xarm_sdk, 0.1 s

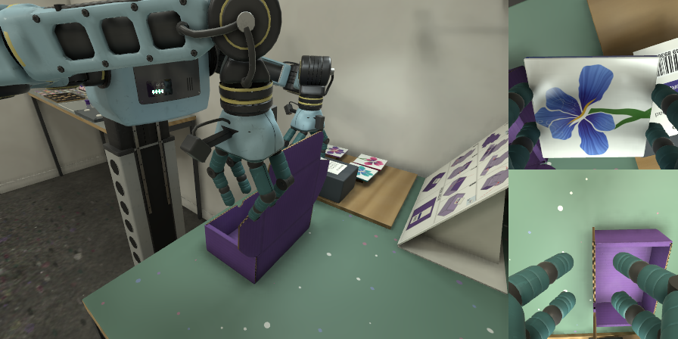R 540 -179 214, -2 10 -99, -100 1 3, 30, tips 19 -23 131, 19 23 131, -19 23 131, -19 -23 131. L 446 170 134, 0 0 -100, 33 94 0, 89, tips 19 52 131, 19 -54 131, -19 -53 132, -19 53 132. Base. Camera 733 -418 416, -55 70 -45, 78 62 3
right.set_servo_cartesian([540.5, -178.6, 213.6, 178.5, 5.9, -90.8])
right.set_gripper_position(229)
right.move_thumb(18.5, -23.0, 131.4)
right.move_index(18.6, 23.3, 131.3)
right.move_middle(-18.6, 23.3, 131.2)
right.move_ring(-18.6, -23.3, 131.3)
left.set_servo_cartesian([445.5, 170.1, 134.5, 179.8, -0.3, 160.8])
left.set_gripper_position(680)
left.move_thumb(18.5, 51.9, 130.8)
left.move_index(18.6, -53.6, 131.2)
left.move_middle(-18.6, -52.9, 131.6)
left.move_ring(-18.6, 52.9, 131.9)
base.move(0.0, 0.0, 0.0)

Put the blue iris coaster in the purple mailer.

right.set_servo_cartesian([540.6, -178.7, 213.8, 178.5, 5.9, -90.8])
right.set_gripper_position(226)
right.move_thumb(18.5, -23.6, 131.4)
right.move_index(18.6, 23.2, 131.4)
right.move_middle(-18.6, 23.1, 131.3)
right.move_ring(-18.6, -23.0, 131.1)
left.set_servo_cartesian([453.9, 106.5, 130.6, 179.9, -0.1, 155.0])
left.set_gripper_position(566)
left.move_thumb(18.5, 38.7, 131.8)
left.move_index(18.6, -33.5, 132.7)
left.move_middle(-18.6, -33.1, 133.0)
left.move_ring(-18.6, 35.2, 133.4)
base.move(0.1, 0.0, 0.0)
